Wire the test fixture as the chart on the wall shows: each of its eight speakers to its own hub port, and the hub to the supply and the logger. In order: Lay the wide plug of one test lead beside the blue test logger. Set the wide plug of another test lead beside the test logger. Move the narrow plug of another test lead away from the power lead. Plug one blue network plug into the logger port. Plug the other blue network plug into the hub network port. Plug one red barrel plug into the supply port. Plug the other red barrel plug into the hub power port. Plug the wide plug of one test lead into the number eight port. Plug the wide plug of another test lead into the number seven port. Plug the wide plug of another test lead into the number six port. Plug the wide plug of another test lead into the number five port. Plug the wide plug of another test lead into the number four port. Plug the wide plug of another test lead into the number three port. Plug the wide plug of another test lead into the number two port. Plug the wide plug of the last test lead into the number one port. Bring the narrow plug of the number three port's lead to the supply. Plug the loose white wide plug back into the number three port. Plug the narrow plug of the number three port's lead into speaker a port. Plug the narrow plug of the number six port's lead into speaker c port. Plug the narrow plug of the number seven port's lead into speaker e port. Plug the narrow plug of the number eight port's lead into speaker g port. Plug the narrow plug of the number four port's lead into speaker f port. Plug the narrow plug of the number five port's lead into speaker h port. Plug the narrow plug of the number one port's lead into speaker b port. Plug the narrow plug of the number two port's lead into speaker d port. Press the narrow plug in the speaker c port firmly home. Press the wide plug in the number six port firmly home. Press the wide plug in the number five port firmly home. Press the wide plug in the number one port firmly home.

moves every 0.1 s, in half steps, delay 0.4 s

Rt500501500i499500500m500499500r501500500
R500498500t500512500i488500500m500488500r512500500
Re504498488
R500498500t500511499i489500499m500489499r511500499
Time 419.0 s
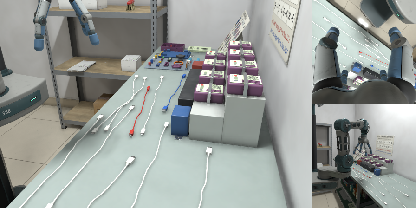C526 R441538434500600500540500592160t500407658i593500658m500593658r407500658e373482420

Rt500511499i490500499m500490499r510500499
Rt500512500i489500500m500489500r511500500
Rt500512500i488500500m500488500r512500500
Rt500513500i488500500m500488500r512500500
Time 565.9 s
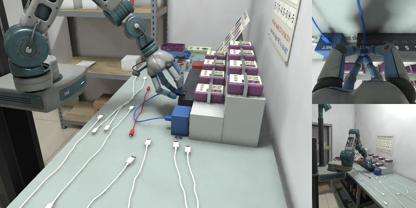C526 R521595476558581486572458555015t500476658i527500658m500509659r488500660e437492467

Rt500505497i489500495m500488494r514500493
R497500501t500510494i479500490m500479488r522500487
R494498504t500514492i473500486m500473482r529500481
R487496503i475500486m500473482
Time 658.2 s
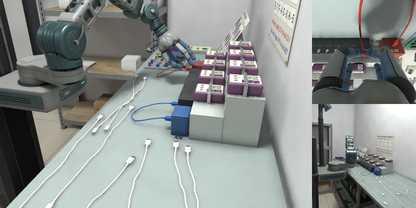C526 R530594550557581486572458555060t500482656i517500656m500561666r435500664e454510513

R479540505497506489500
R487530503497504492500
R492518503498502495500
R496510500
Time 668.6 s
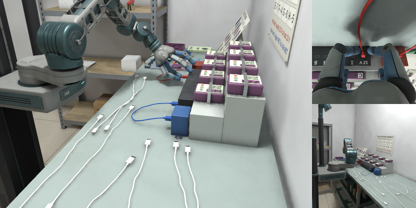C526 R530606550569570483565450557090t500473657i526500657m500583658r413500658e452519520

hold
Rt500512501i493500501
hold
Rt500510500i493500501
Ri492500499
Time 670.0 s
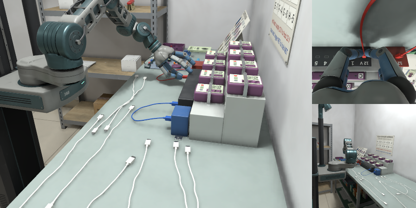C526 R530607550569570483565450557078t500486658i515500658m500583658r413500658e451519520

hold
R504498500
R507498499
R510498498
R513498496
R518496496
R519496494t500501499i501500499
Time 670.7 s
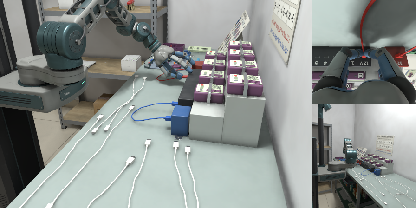C526 R530607550569571483565450557078t500486658i514500658m500583658r413500658e452519520

R521498490t500502498
R521500490t500504497i501500498
R515500492t500507496i496500497
Rt500510496i488500495
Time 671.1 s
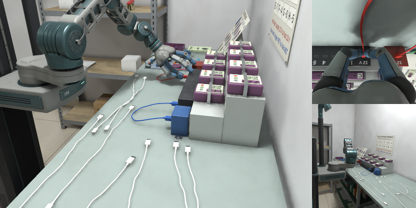C526 R531606550568571483565450557079t500485658i513500658m500583658r413500658e452519520

Rt500511496i486500495
hold
hold
R502500501t500501500
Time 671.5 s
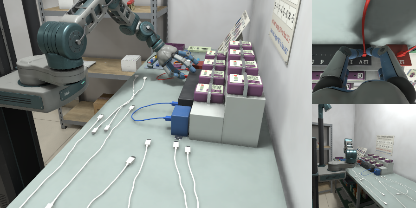C526 R534606549569571483566450557079t500485657i521500659m500583658r413500658e454519519

hold
R499502502
R498502504t500503498
Rt500504497
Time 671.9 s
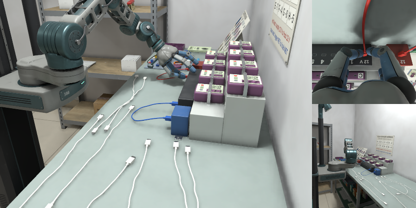C526 R533606549569571483566450557078t500486658i522500660m500583658r413500658e454519520

Rt500506496
hold
hold
Rt500491500i507500499
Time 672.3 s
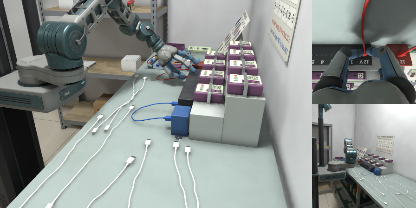C526 R533606549569570483565450557080t500484659i521500660m500583658r413500658e453519520

Rt500490498
Rt500490497i507500499
Rt500493499i504500498
Rt500499502i499500499
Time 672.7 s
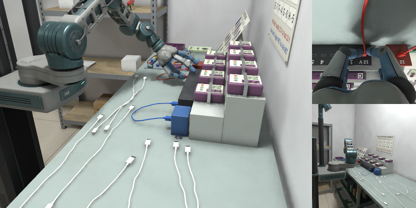C526 R533606549569570483565450557080t500484657i521500660m500583658r413500658e453519520

Rt500502502i497500499
Rt500503502
Ri498500500
hold
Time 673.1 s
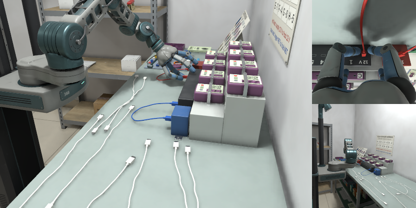C526 R533606549569570483565450557091t500473655i528500658m500583658r413500658e453519520

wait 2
R498494499
R496488500
R495478502502500505500
R496470503503500515500
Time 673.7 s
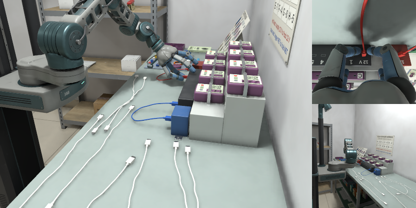C526 R533606549569570483565450557088t500475658i524500657m500583658r413500658e453519520

R501466498507500530500
R506466496510500541500
R511466497512500547500
R510470498512500547500
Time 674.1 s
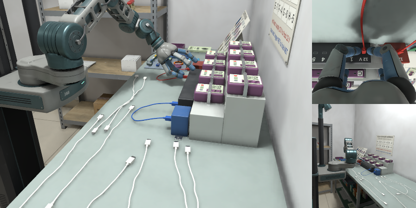C526 R532602550565574484568452556088t500475658i524500657m500583658r413500658e453515518

R508476497509500536500
R505484498506500523500
R503492499504500513500
hold
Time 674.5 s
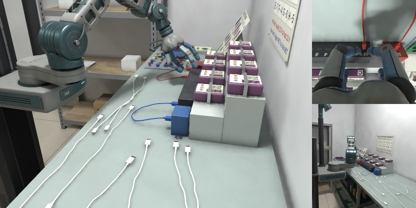C526 R533596549539591490580471553088t500475658i524500657m500583658r413500658e461509510

hold
hold
R497502501498500495500e491508500
R495504502497500487500e481506502
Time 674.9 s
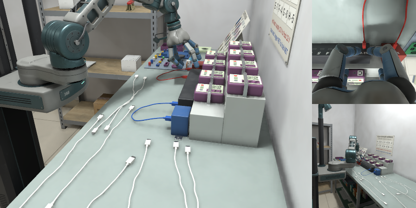C526 R533594549529596493583479552088t500475658i524500657m500583658r413500658e465509509

R489508503494500477500
R485510503491500469500
R482510504491500464500
R483512503491500464500
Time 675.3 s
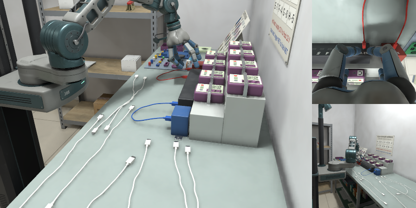C526 R533594549533594492582476552088t500475658i524500657m500583658r413500658e463510509

R485516503491500464500
R487520503490500466500
R491526500493500474500
R497534501497500485500
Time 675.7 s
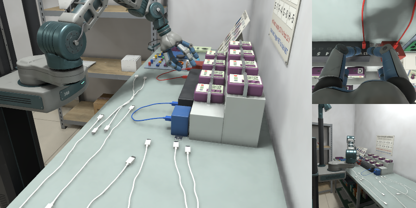C526 R530596550554583487574460554088t500475658i524500657m500583658r413500658e455510513

R503534499
R503530499499500497500
R503520499
R503514499
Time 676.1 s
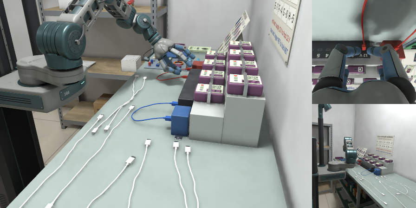C526 R529601550568571484566450556088t500475658i524500657m500583658r413500658e451515518

hold
hold
hold
R499500502
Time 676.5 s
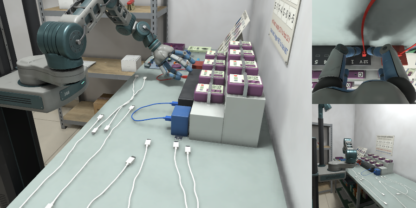C526 R530606550569570483565449557088t500475658i524500657m500583658r413500658e451518520

R501502503
hold
R500502500
hold
hold
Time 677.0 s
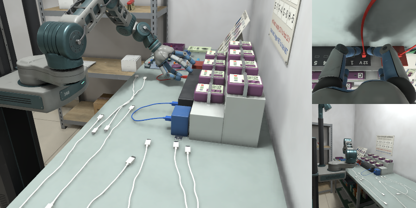C526 R530606550569570483565449557088t500475658i524500657m500583658r413500658e451519520

Rt500511500i493500501
hold
Ri493500500
Ri494500499
Rt500502499
Ri495500499
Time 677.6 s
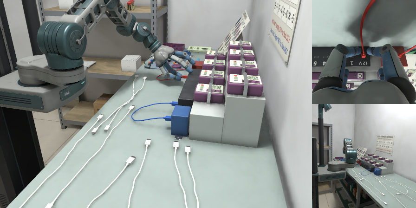C526 R530607550569570483565449557086t500478658i523500658m500583658r413500658e452519521

Rt500502498i493500498
Rt500503498i492500497
Ri491500496
Ri490500496
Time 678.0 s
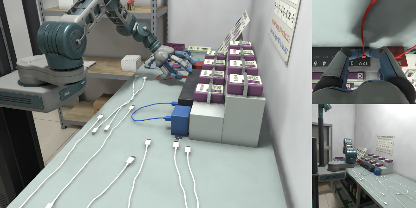C526 R530607550569570483565449557078t500486658i516500658m500583658r413500658e452519521

Rt500503499i490500495
hold
hold
hold
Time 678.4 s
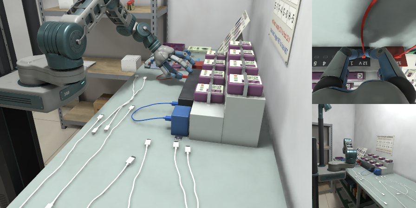C526 R530607550569570483565449557077t500486657i514500658m500583658r413500658e452519521

R504498497
R506498496
R509496496
R513496493
R518498491
R519498489
R518498491t500502500i500500499
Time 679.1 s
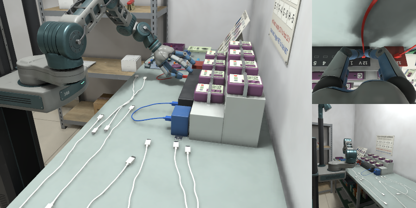C526 R530606550569570484565450557078t500486657i514500658m500583658r413500658e452519520

R519500489t500503500
R521500490t500504499
Rt500508497i494500498
Rt500510495i488500496
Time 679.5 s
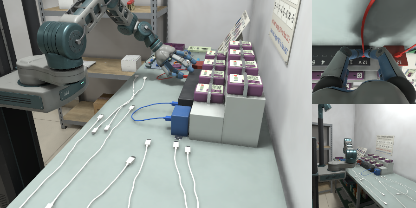C526 R531606550569571484565450557079t500485658i514500658m500583658r413500658e452518520

Rt500512494
hold
hold
R500500500t500500499
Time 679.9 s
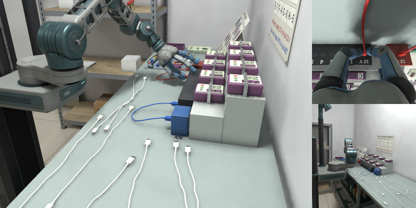C526 R534606549569571483565450557079t500485659i521500660m500583658r413500658e454519519

R499500502
R499502502t500500499
R496502503t500502499
Rt500504499
